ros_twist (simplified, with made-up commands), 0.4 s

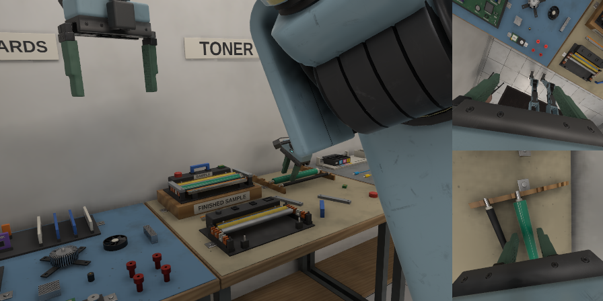R 591 -446 42, 38 -11 -92, 88 -25 39, 38. L 426 284 387, 0 0 -100, 0 -100 0, 110. Base. Camera -39 533 384, 68 -70 -21, -73 -69 -5

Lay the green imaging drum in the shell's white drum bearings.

right_twist: {linear: {x: 0.010, y: -0.004, z: -0.025}, angular: {x: 0.00, y: 0.00, z: 0.00}}
right_gripper: {position: 0.038}
left_twist: {linear: {x: 0.000, y: 0.000, z: 0.000}, angular: {x: 0.00, y: 0.00, z: 0.00}}
left_gripper: {position: 0.110}
cmd_vel: {linear: {x: 0.000, y: 0.000}, angular: {z: 0.000}}
